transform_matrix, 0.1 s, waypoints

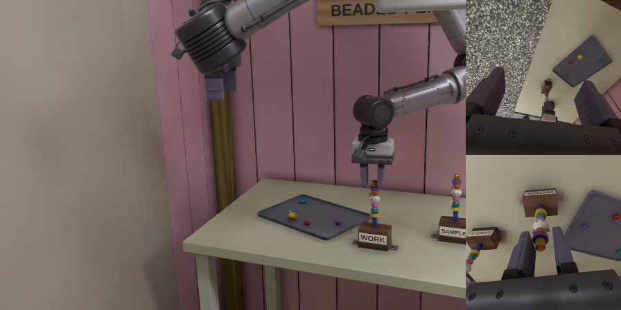R 103 -74 178, 0 -1 -100, 100 -6 0, 26. L 448 8 421, 0 0 -100, 0 -100 0, 94. Base. Camera 23 1317 665, 29 -92 -28, -96 -28 -6
right matrix: 0.063 0.998 0.003 0.103 0.998 -0.063 -0.006 -0.074 -0.006 0.003 -1.000 0.178; gripper: 0.026
left matrix: 1.000 0.001 0.000 0.448 0.001 -1.000 0.000 0.008 0.000 0.000 -1.000 0.421; gripper: 0.094
base: 0.000 0.000 0.000

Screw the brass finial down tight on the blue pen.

right matrix: -0.724 0.690 0.002 0.102 0.690 0.724 -0.002 -0.075 -0.003 0.000 -1.000 0.178
left matrix: 1.000 0.001 0.000 0.449 0.001 -1.000 0.000 0.008 0.000 0.000 -1.000 0.421
